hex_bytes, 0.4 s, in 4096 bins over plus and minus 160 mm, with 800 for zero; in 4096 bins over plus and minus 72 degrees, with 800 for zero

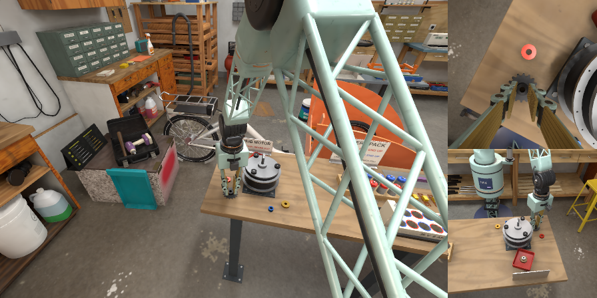R 31 701 624, 0 100 0, 98 0 18, 25. Base. Camera 732, 0 60 80, 100 0 0

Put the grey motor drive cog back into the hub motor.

80480C53F800800800FFF800800800
